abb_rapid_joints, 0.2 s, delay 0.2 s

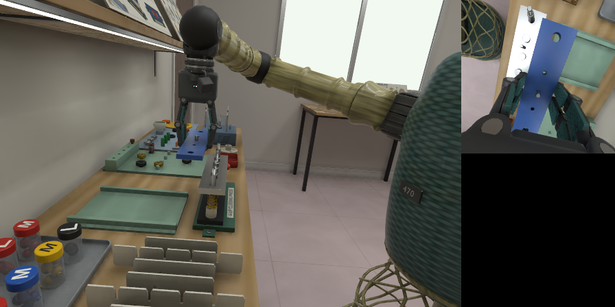R joints 105 45 92 114 -75 -97 -16, 645 -130 153, 0 -1 -100, 100 -7 0, 52. Torso joints 447. Base. Camera 616 493 315, -8 -95 -30, -100 6 7
MoveAbsJ [105.2,45.0,91.6,114.2,-75.4,-97.0,-15.9], vmax, fine, tool0;
g_MoveTo 51.6;
Set_torso [446.7];
Set_base [0.0,0.0,0.0];

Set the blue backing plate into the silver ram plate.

MoveAbsJ [105.5,44.1,92.4,117.5,-74.3,-96.7,-11.6], vmax, fine, tool0;
g_MoveTo 41.8;
Set_torso [444.9];
